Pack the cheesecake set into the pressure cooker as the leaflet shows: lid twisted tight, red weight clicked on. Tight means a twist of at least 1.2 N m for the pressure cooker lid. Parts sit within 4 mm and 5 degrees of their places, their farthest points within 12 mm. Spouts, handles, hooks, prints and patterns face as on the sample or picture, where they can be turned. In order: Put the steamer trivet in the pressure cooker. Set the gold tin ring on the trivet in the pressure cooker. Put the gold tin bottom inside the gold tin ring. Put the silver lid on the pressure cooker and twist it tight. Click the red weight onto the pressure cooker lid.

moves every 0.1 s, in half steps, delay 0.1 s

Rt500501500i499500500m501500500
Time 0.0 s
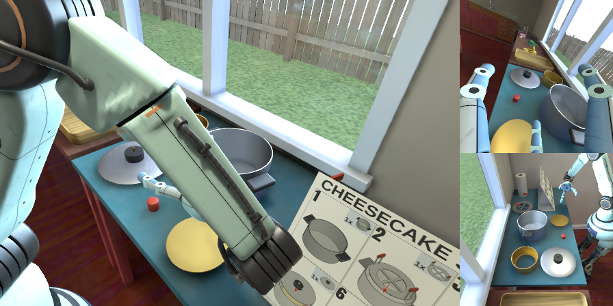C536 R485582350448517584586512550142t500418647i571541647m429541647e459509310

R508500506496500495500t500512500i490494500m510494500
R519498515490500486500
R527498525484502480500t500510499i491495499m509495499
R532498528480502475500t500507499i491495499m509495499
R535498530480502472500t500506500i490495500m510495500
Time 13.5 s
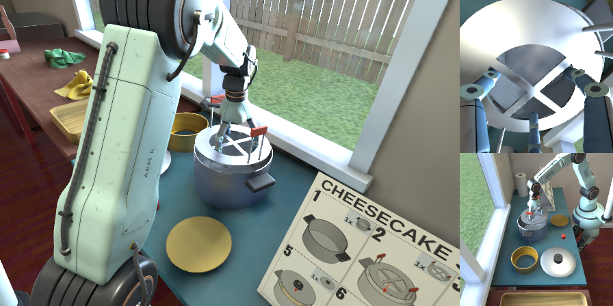C536 R513609419505600508569491572112t500429648i555526649m446525650e481512340

R501566513
R499570502
R498570499
R499570497
R501568498
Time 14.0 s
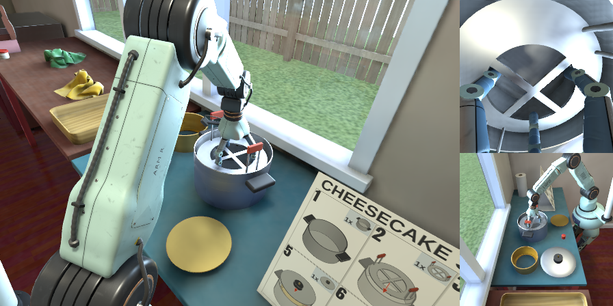C536 R514629423507599510569488572112t500429648i555526649m446525650e484519351

R501566498
R500558500
R500544500
R498530499
R499520497
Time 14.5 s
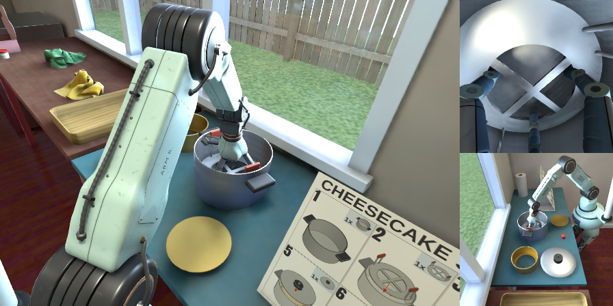C536 R514645423507599510569488572112t500429648i555526649m446525650e487525357

R499516497
R500512500
R500506500
hold
hold
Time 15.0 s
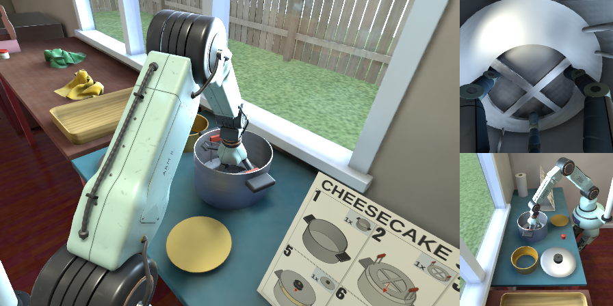C536 R514648423508599510569488572112t500429648i555526649m446525650e487527358

hold
Rt500499499i501506497m498508497
Rt500514498i496503497m504505497
Ri494502497m505503497
Rt500512499i497500499m502501499
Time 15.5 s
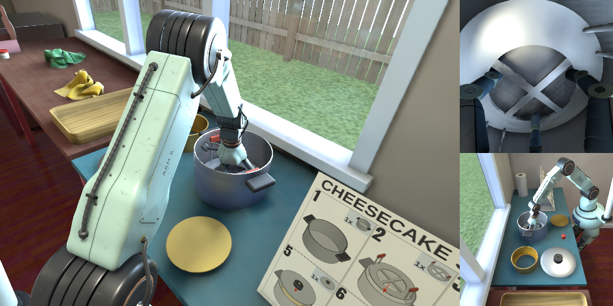C536 R514648423508599510569488572106t500436648i553529647m448529647e487527358

R503502499t500501500i496499500m503499500
Rt500500499
R500500500t500501500i498499500
Rt500499500i498499500
Rt500513500i482490498m517490498
Rt500501500i499499500m501499500
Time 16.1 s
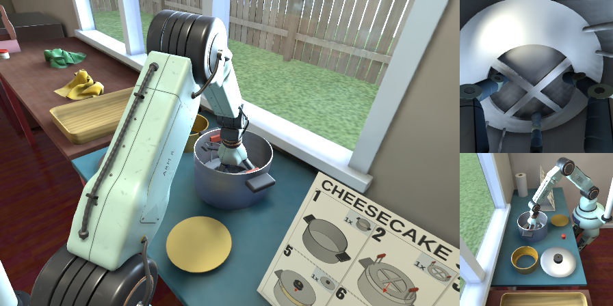C536 R514648423507599510569488572096t500442647i547528646m452528647e487527358

R500498500t500500499i504502500m497502500
R499486497t500495500
R499470494
R498450496
R500436500
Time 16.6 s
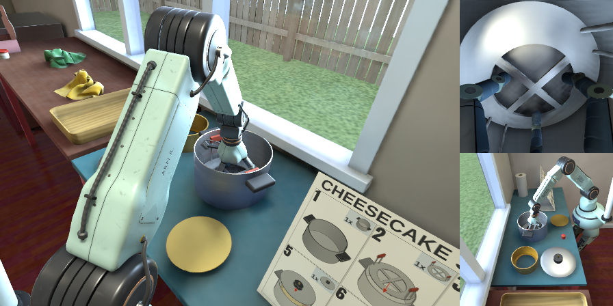C536 R514645423507599510569488572094t500444647i547528646m453528647e487525356

R502424501t500501500
R500418500500500500500
R500414500
R500414500
R500420500
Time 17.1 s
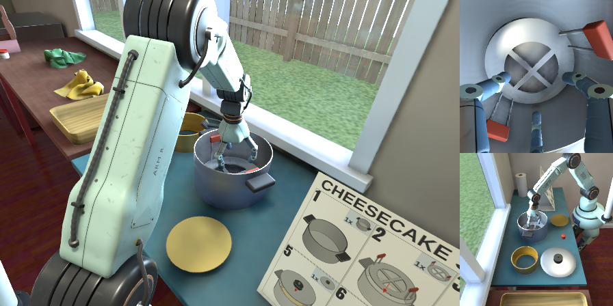C536 R514622422508599510569487572095t500445647i548528646m452528647e482515345

R499428502
R499446502
R502464501
R502482501
hold
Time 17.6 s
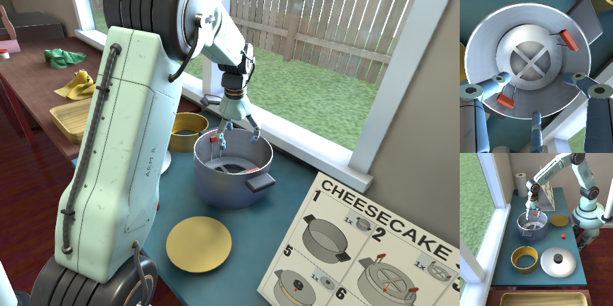C536 R514607422507599510569488572095t500445647i548528646m452528647e481512341

hold
hold
B500501500
B500503500
B501506500
B501509500
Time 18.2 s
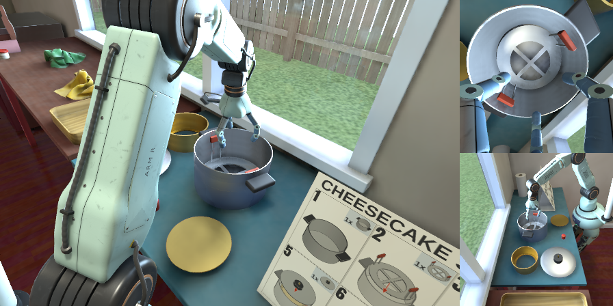C536 R513606423507599510569488572095t500445647i548528646m452528647e480512342

B502511500
B502514500
B503517500
B503520500
B503522500
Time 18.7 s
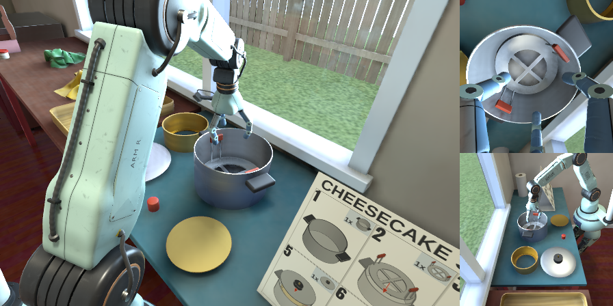C536 R507606427507599510569488572095t500445647i548528646m452528647e475512345

B504525500
B504527500
B505529500
B505530500
B505532500
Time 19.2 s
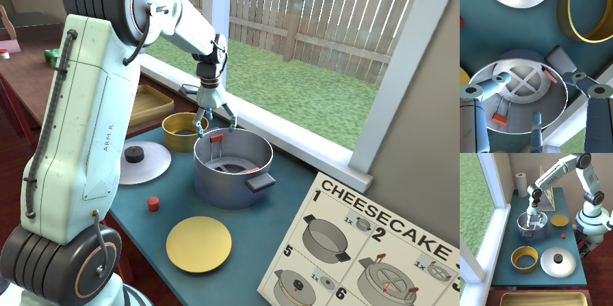C536 R494606437507599510569488572095t500445647i548528646m452528647e461512355

B505534500
B505536500
B506537500
B506538501
B506539501
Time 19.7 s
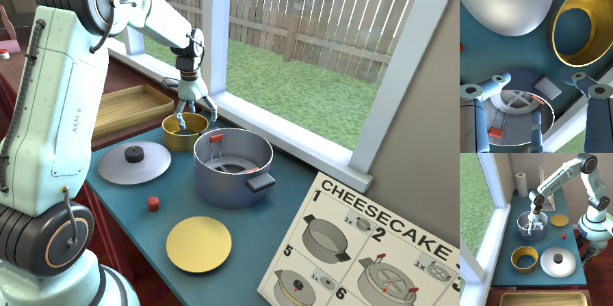C536 R479606447507599510569488572095t500445647i548528646m452528647e448512365

B506539500
B506539500
B506539500
B506539500
B506539500
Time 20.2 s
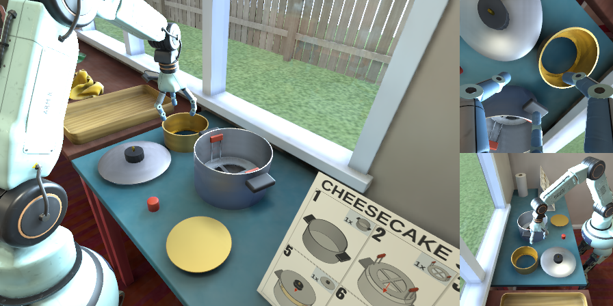C536 R460606461507599510569488572095t500445647i548528646m452528647e427512380

B506539500
B506538500
B505536500
B505535500
B505535500
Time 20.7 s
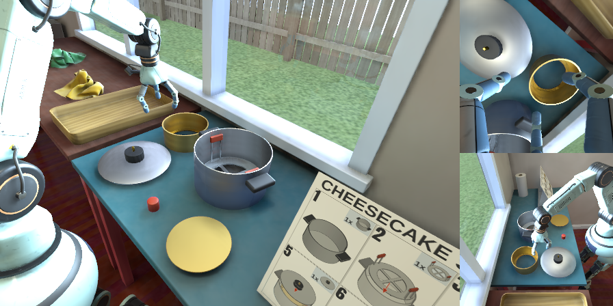C536 R444606472507599510569488572095t500445647i548528646m452528647e413512389

B505533500
B505531500
R501500498 B505528500
B504526500
B504524500
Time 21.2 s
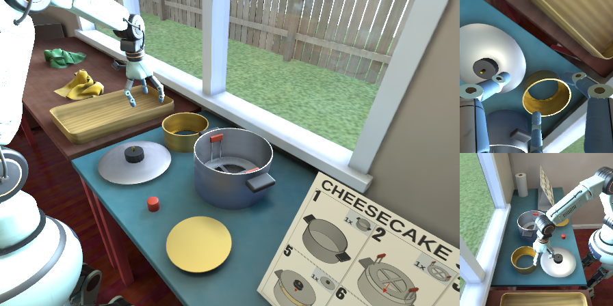C536 R429606483507599510569488572095t500445647i548528646m452528647e396512401

B503522500
B503520500
B503517500
B502514500
B501511500
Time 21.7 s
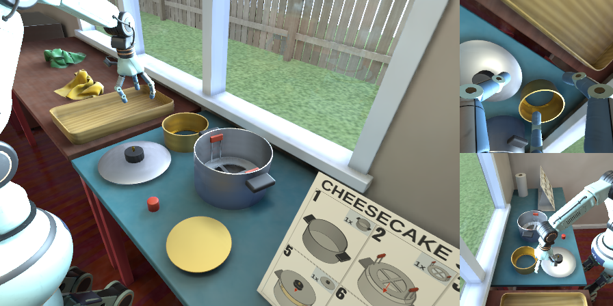C536 R421606489507599510569488572095t500445647i548528646m452528647e389512407

B501509500
B501506500
hold
hold
hold
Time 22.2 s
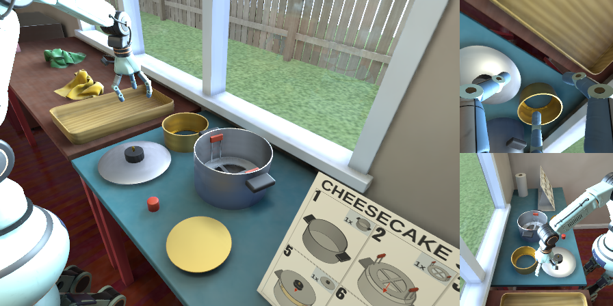C536 R419606490507599510569488572095t500445647i548528646m452528647e386512409

hold
hold
R514504500
R535510497499500502500
R558518496496500502500
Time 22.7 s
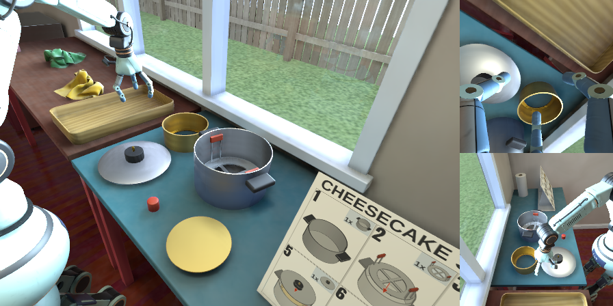C536 R421607490507599510569488572095t500445647i548528646m452528647e386512409

R575524495495498504500
R590528495495498504500
R600530494493498503500
R600530494493500503500
R598530493495500504500
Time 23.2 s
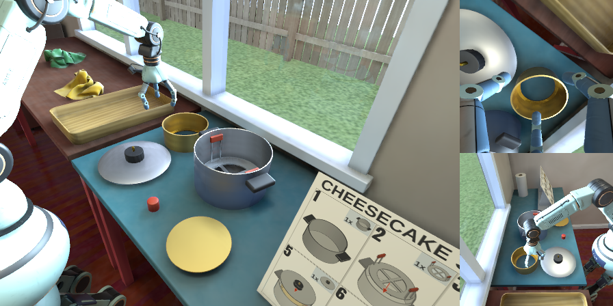C536 R444614489503600505568494573095t500445647i548528646m452528647e397520416

R591526493495498504500
R578524494494498501500
R555518496
R534510499498500499500
R517504499
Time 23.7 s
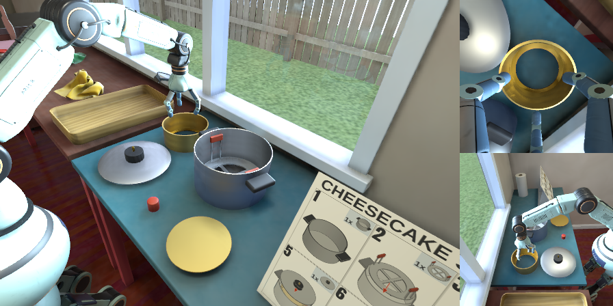C536 R464620487501600500567499574095t500445647i548528646m452528647e411533422

R506502499500500500500
R500500500
hold
R499502502t500494500i505503500m494503500
R502514501t500483500i515508500m485508500
R502528501i514508500m486508500
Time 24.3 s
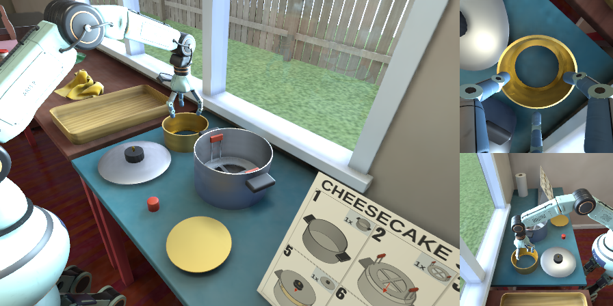C536 R466622487501600500567499574108t500438647i553531647m447531647e412535423

R502540501
R502546501
R501546498
R501542498
R500540500
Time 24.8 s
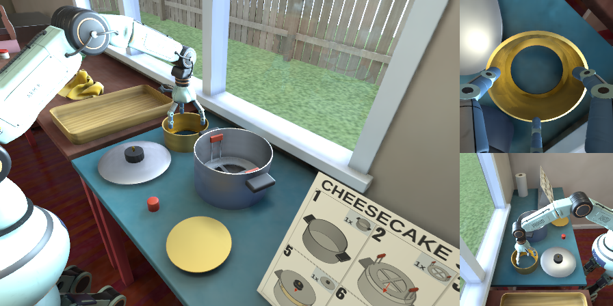C536 R466633487501600500567500574128t500428647i563536647m438536647e414539425

R500538500
R500532500
R500526500
hold
R500504500
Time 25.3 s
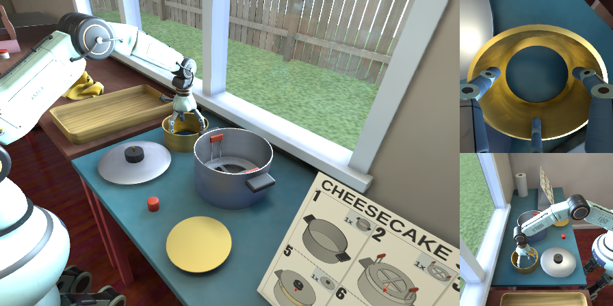C536 R466641487501600500567500574128t500428647i563536647m438536647e415542426

hold
hold
Rt500494500i508505499m491505498
Rt500490498i511506497m488507496
Rt500490497i511506496m488507496
Rt500489496i510506496m490506496
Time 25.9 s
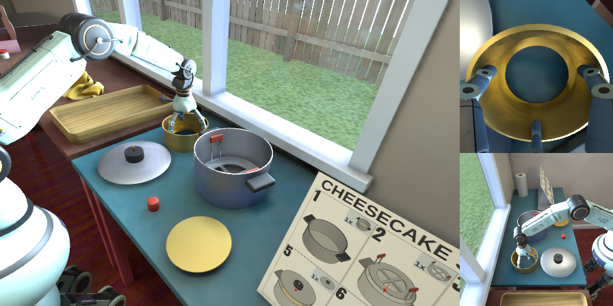C536 R466641487501600500567499574142t500421646i570540645m430541645e415542426

Rt500489496i511506495m489507495
Rt500489495i514508493m485509492
Rt500486493i518511489m481512488
Rt500483491i519512488m481513488
Rt500481490i519513488
Rt500480489m482514488
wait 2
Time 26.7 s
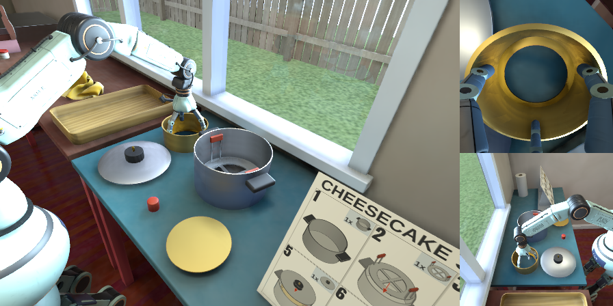C536 R466641487501600500567500574142t500419644i570538646m429538647e415542426

R500486500
R500468500
R501446498
R502432497
R507412490
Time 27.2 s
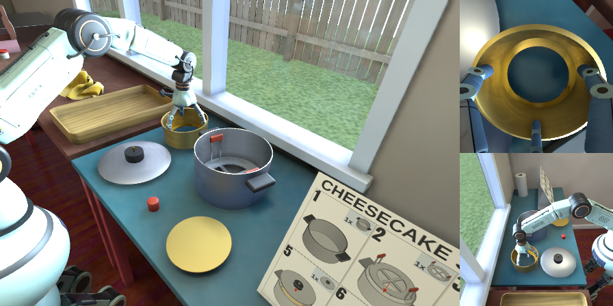C536 R466630487501600500567499574142t500418643i569541646m431540647e414538424

R511402483
R519398474t500495500i512504494m485505492
R525406466t500502504i505499499
R532414456i498497503m502496503
R538422446i497498502m504498503
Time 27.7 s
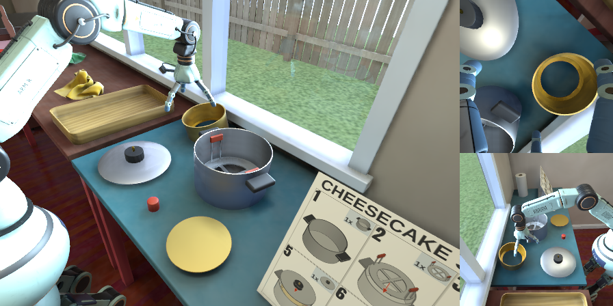C536 R472604479501600501567499574142t500404639i586549638m414549637e412529416

R547432437i496499502m504498503
R551440431
R554452426
R557462422
R559472419
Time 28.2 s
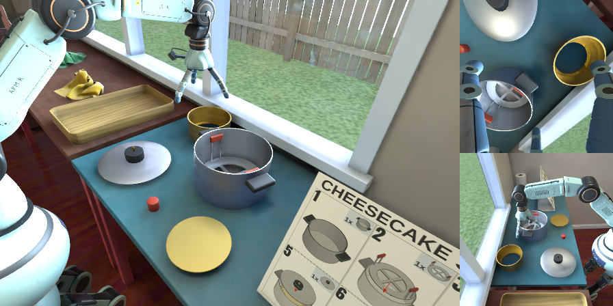C536 R484590461501600501567499574142t500405640i583548640m417547640e415525408

R560482417
R561490416
R562500414
R561512416
R559522419
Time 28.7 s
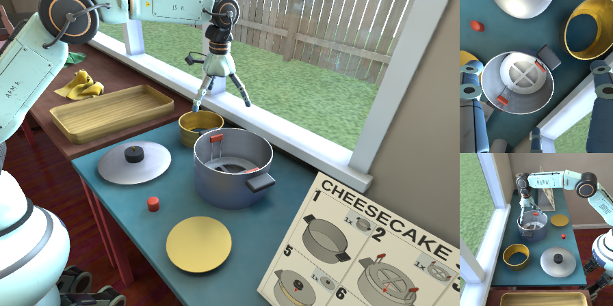C536 R500587438500600501567499574142t500405640i583548640m418547640e422525399

R552534429
R544544441
R529540459
R516530477
R508516488
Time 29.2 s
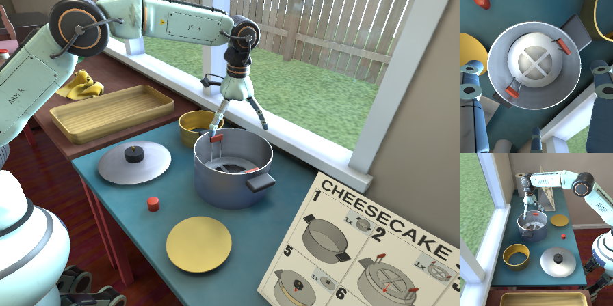C536 R512597422500600500567500574142t500405640i583548640m418547640e430529393

R503508495
hold
hold
hold
R494504516t500518507i484491507m516491507
R486508532
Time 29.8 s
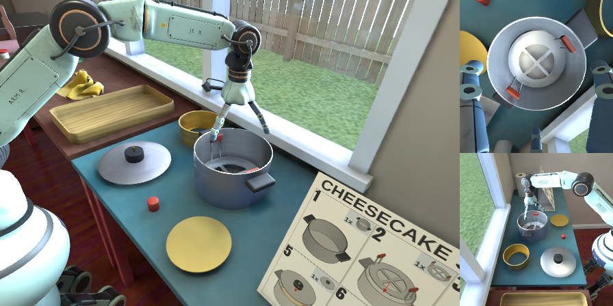C536 R513598421501600500567499574142t500405640i583548640m418547640e431529393

R477512552i487492505m513493505
R470512571i493495501m507496501
R463514584t500501500i495497500m504498500
R460516589m504498500
R461518592t500502500i498499500m502499500
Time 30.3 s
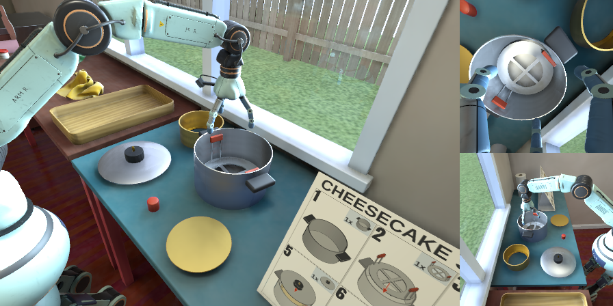C536 R506601437501600500567499574135t500423647i564537646m435537647e428530399

R460520593t500503500
R461524592t500501500i498499501m501499500
R460530589t500505501i492495502m508495501
R461534587t500502500i501500500m500500499
R463536588i502501500m498501500
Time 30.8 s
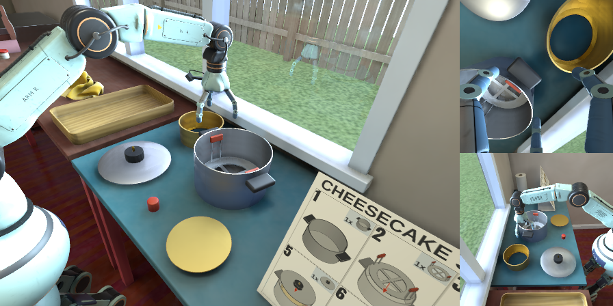C536 R495607462501600500567500574127t500426647i561535647m439535647e425536411

R463538588
R462540585m498501500
R466534576503502499500
R472530568
R478518550
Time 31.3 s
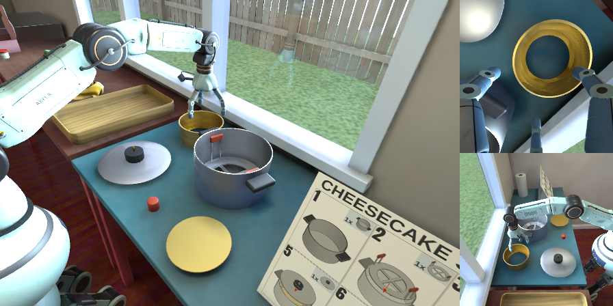C536 R484618487501600500568499573128t500428647i563536647m437536647e423551426

R485510533
R494504516
hold
R500500500
hold
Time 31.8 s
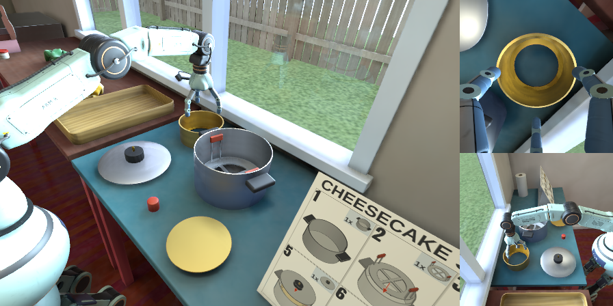C536 R482620493501600501568499573128t500428647i563536647m437536647e423555428

R500502500
R500512500
R500526500
R500540500
R500550500500498500500
R500554500
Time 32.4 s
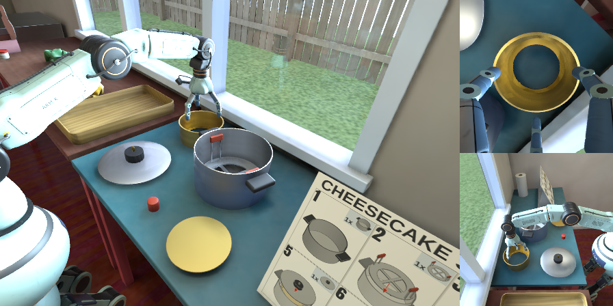C536 R482625493501600501568499573128t500428647i563536647m437536647e423555429

R500552500
R500546500
R500540500
R500538500
R500536500
